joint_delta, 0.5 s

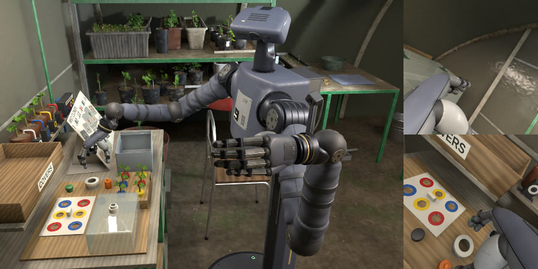R joints 44 33 -35 85 42 -72 25, 648 -224 134, -5 13 -99, 100 7 -4, 72, tips 15 4 124, 23 90 126, 6 90 125, -10 40 66, -22 39 60. L joints 9 39 72 132 73 -79 61, 360 487 530, 86 -49 -13, -50 -79 -36, 96, tips 15 12 123, 21 -106 124, 4 -106 125, -13 -107 122, -28 -104 102. Torso joints 762. Base. Camera 564 1028 828, -25 -87 -43, -96 27 0

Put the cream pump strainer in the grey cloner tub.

R503471460404430586446501t500500500i500500500m500500500r500500500l501500499 L500500500500500500500500 B500500500
